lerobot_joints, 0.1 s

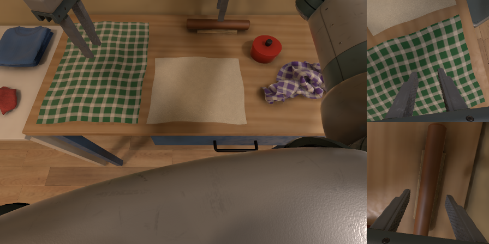R joints 81 31 -72 57 -104 97 -52, 776 -322 923, 0 0 -100, 97 -24 0, 69. L joints 99 37 -86 112 -80 96 -39, 546 153 1038, 0 0 -100, -90 43 0, 39. Torso joints 688. Base. Head -13 66. Camera 115 -13 1390, 39 -9 -92, -22 -98 0
{"right_j1.pos": 80.9, "right_j2.pos": 30.6, "right_j3.pos": -71.8, "right_j4.pos": 57.0, "right_j5.pos": -104.2, "right_j6.pos": 96.6, "right_j7.pos": -51.6, "right_grip.pos": 54, "left_j1.pos": 98.6, "left_j2.pos": 36.7, "left_j3.pos": -86.1, "left_j4.pos": 112.1, "left_j5.pos": -80.4, "left_j6.pos": 95.8, "left_j7.pos": -39.4, "left_grip.pos": 30, "t1.pos": 688.3, "forward.pos": 0.0, "left.pos": 0.0, "turn_left.pos": 0.0, "pan.pos": -12.7, "tilt.pos": 66.0}

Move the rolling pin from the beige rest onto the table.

{"right_j1.pos": 80.7, "right_j2.pos": 30.5, "right_j3.pos": -71.8, "right_j4.pos": 56.8, "right_j5.pos": -104.3, "right_j6.pos": 96.4, "right_j7.pos": -51.6, "right_grip.pos": 54, "left_j1.pos": 98.6, "left_j2.pos": 36.7, "left_j3.pos": -86.1, "left_j4.pos": 112.1, "left_j5.pos": -80.5, "left_j6.pos": 95.8, "left_j7.pos": -39.4, "left_grip.pos": 30, "t1.pos": 688.3, "forward.pos": 0.0, "left.pos": 0.0, "turn_left.pos": 0.0, "pan.pos": -12.7, "tilt.pos": 66.0}
